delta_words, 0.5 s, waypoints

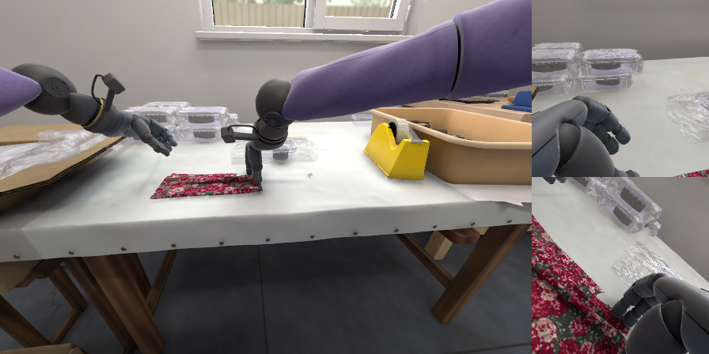R -26 212 413, -6 100 1, -20 -3 98, 46, tips 17 8 106, 26 70 106, 7 70 106. L -234 152 440, 62 78 11, 21 -3 -98, 30, tips 16 -18 105, 26 -63 106, 7 -63 106. Head -6 27. Camera 988, 0 46 89, 100 0 0

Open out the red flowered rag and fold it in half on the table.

R right 1 down 3 near 1 tipnear 3 tipright 1 close 42t501523497i500481497m500485498 L right 0 tipaway 0 open 1t500500500i500500500m500500500
